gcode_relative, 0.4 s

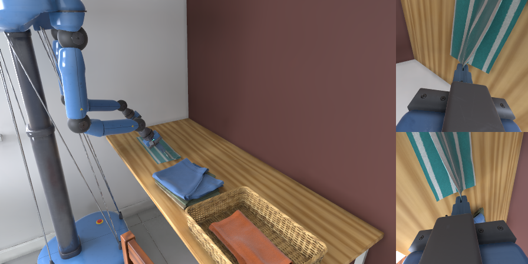R 466 -146 82, 57 0 -82, 82 -1 57, 2. L 481 262 77, 58 2 -82, -82 0 -58, 2. Base. Camera -49 -1488 805, 45 80 -39, 87 -49 0

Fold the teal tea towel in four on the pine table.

T1 G91 G1 X-22.2 Y0.9 Z-30.3 A-0.1 B-4.0 C0.0 S0.0
T2 G91 G1 X-20.1 Y0.9 Z-27.2 A-0.2 B-3.3 C-0.6 S0.0
